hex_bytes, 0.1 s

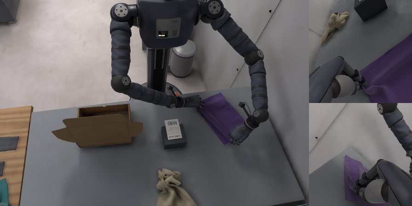R 293 1168 656, 49 87 7, 84 -49 23, 0, tips 15 43 124, 22 50 126, 5 51 127, -12 48 122, -28 49 109. L 464 1165 444, 9 100 1, 84 -8 54, 0, tips 11 -51 123, 21 -48 125, 1 -51 126, -12 -47 121, -28 -49 109. Base. Camera 1196, 2 87 49, 100 -3 0

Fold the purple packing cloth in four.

7F87FF7FF800800800FFF800800800800800800800800800800800800800800800800800800800800800FFF800800800800800800800800800800800800800800800800800800
